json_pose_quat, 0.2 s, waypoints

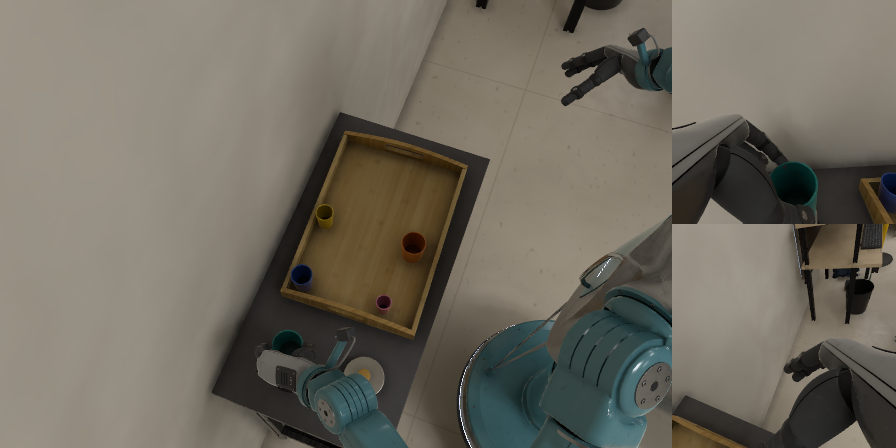R 411 -169 278, 43 66 -62, 52 -74 -42, 96, tips 15 -12 123, 21 106 124, 4 106 125. L 380 489 155, 41 -34 -85, -63 -78 0, 32, tips 15 -14 124, 15 -77 125, 6 -45 63. Base. Camera 91 559 1284, 34 -22 -92, -62 -78 -4
{"right": {"position": [0.411, -0.169, 0.278], "rotation": [0.307, -0.880, -0.188, -0.309], "gripper": 0.096, "thumb": [0.015, -0.012, 0.123], "index": [0.021, 0.106, 0.124], "middle": [0.004, 0.106, 0.125]}, "left": {"position": [0.380, 0.489, 0.155], "rotation": [0.095, 0.906, -0.319, 0.261], "gripper": 0.032, "thumb": [0.015, -0.014, 0.124], "index": [0.015, -0.077, 0.125], "middle": [0.006, -0.045, 0.063]}, "base": [0.000, 0.000, 0.000]}

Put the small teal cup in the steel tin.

{"left": {"position": [0.379, 0.498, 0.154], "rotation": [0.092, 0.907, -0.317, 0.260], "gripper": 0.017, "thumb": [0.016, -0.026, 0.122], "index": [0.016, -0.066, 0.124]}}
